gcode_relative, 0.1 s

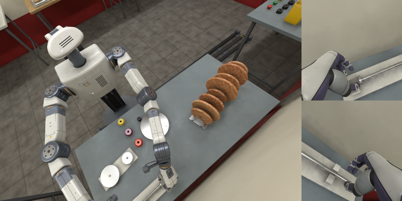R 813 -287 787, 0 0 -100, 100 4 0, 28, tips 15 25 124, 24 69 125, 6 68 125, -10 40 66, -21 39 60. L 803 -13 796, 1 -42 -91, -100 -3 0, 21, tips 15 -21 125, 15 -72 125, 6 -44 74, -10 -40 66, -22 -39 60. Base. Camera 796 65 1634, -45 17 -87, 59 80 -15

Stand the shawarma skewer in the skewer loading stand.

T2 G91 G1 X0.0 Y0.0 Z0.0 A0.0 B0.0 C0.0 S21.7
